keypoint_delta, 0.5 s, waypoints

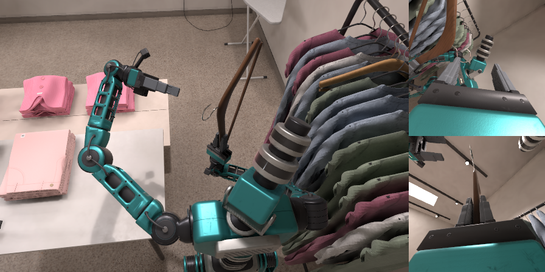R 83 829 578, 4 -99 13, 74 -6 -67, 18. L -95 586 581, 89 -7 -45, -35 -75 -56, 72. Camera 1253, 2 82 57, 100 -2 0

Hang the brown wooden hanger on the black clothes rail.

R548544602526497480488500495 L481506490500501499500501498
